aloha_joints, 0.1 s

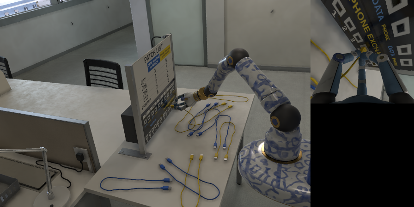R joints 42 54 2 91 -64 -37 94, 665 -333 94, 88 -1 -48, 23 -87 44, 1, tips 0 -12 146, 2 1 141, -11 5 146. Torso joints 530. Base. Camera 64 1072 938, 41 -78 -47, -91 -41 -12
[0.729, 0.943, 0.034, 1.591, -1.116, -0.652, 1.648, 0.01, 0.000, -0.012, 0.146, 0.002, 0.001, 0.141, -0.011, 0.005, 0.146, 0.530, 0.000, 0.000, 0.000]

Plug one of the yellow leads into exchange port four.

[0.721, 0.962, 0.040, 1.561, -1.114, -0.649, 1.652, 0.00, 0.000, -0.006, 0.144, 0.005, 0.003, 0.143, -0.004, 0.002, 0.143, 0.530, 0.000, 0.000, 0.000]
